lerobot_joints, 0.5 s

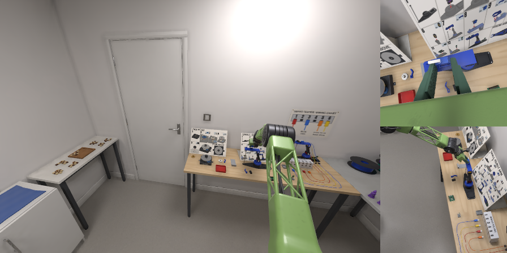R joints 10 66 57 16 21 158, 1251 -181 231, 61 -1 -79, -2 -100 0, 31. Torso joints 816. Base. Camera 31 211 970, 89 16 -42, 18 -98 0
{"j1.pos": 9.8, "j2.pos": 65.9, "j3.pos": 57.2, "j4.pos": 15.9, "j5.pos": 20.6, "j6.pos": 158.2, "grip.pos": 29, "t1.pos": 815.6, "forward.pos": 0.0, "left.pos": 0.0, "turn_left.pos": 0.0}

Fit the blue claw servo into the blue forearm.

{"j1.pos": 9.8, "j2.pos": 66.6, "j3.pos": 56.5, "j4.pos": 15.9, "j5.pos": 20.9, "j6.pos": 157.5, "grip.pos": 1, "t1.pos": 815.6, "forward.pos": 0.1, "left.pos": 0.0, "turn_left.pos": 0.0}
